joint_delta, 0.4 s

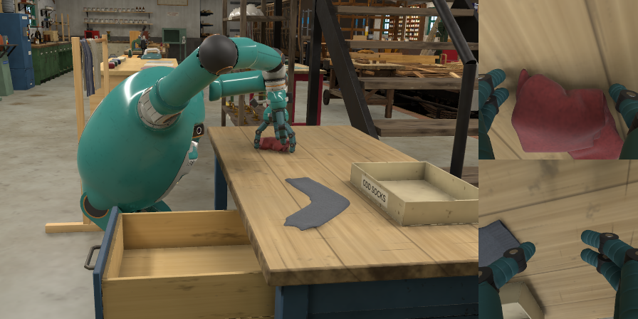R joints 153 78 -100 124 -70 77 157, 448 -155 929, 16 4 -99, -11 99 3, 51, tips 0 -35 145, 12 33 146, -12 33 146. L joints 116 61 -67 123 -81 93 -103, 416 95 841, 0 0 -100, -98 21 0, 115, tips 0 67 145, 12 -65 146, -12 -65 147. Torso joints 320. Base. Camera 484 -1645 1240, -11 96 -25, 99 12 2

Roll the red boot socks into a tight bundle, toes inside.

R500500500500500500500501t500500500i500500500m500500500 L536503528479548534494501t500500500i500500500m500500500 B500500500
